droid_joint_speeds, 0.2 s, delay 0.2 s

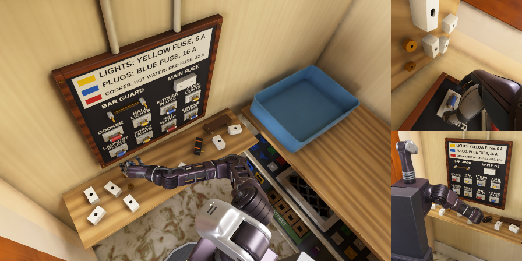R joints 28 41 -55 116 -18 -42 -12, 545 -94 949, 91 -30 -28, 32 95 3, 36, tips 13 6 104, 12 72 105, 5 36 61, -9 34 53, -18 33 47. Torso joints 699. Base. Camera 95 136 1906, 31 -46 -83, -76 -65 8

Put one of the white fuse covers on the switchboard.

[-0.10, 0.10, 0.28, 0.21, 0.68, -0.52, 0.48, 0.56, 0.000, 0.000, 0.000, 0.000, 0.000, 0.000, 0.000, 0.000, 0.000, 0.000, 0.000, 0.000, 0.000, 0.000, 0.000, 0.002, 0.000, 0.000, 0.00]
